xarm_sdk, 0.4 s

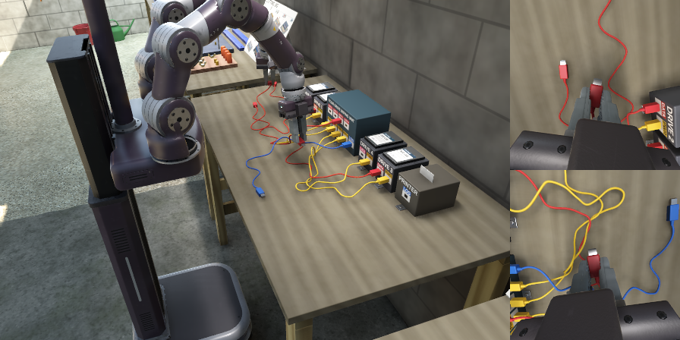R 441 -97 117, 3 -22 -98, -99 -16 1, 16. L 507 389 117, 8 22 -97, 93 -37 -1, 16. Base. Camera 29 -1123 732, 21 81 -55, 96 -29 -6
right.set_servo_cartesian([441.0, -97.4, 117.5, 179.5, -12.8, -80.8])
right.set_gripper_position(144)
left.set_servo_cartesian([507.5, 388.9, 117.2, -179.7, -13.6, 68.0])
left.set_gripper_position(144)
base.move(0.0, 0.0, 0.0)

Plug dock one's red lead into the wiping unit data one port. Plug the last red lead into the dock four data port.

right.set_servo_cartesian([465.9, -108.6, 137.8, 179.5, -8.1, -63.9])
right.set_gripper_position(0)
left.set_servo_cartesian([516.1, 327.5, 148.4, -179.7, -8.7, 53.6])
left.set_gripper_position(0)
base.move(0.2, 0.0, 0.0)
